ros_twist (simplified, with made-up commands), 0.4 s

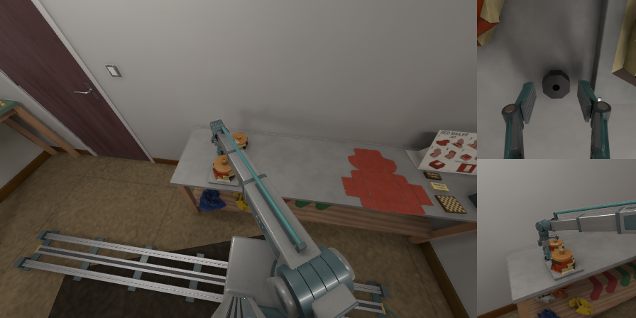R 724 403 37, 0 0 -100, -100 -1 0, 53. Base. Camera 28 180 899, 60 8 -80, 14 -99 0

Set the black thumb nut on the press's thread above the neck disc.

twist: {linear: {x: 0.000, y: 0.000, z: -0.030}, angular: {x: 0.00, y: 0.00, z: 0.00}}
gripper: {position: 0.013}
cmd_vel: {linear: {x: 0.000, y: 0.000}, angular: {z: 0.000}}
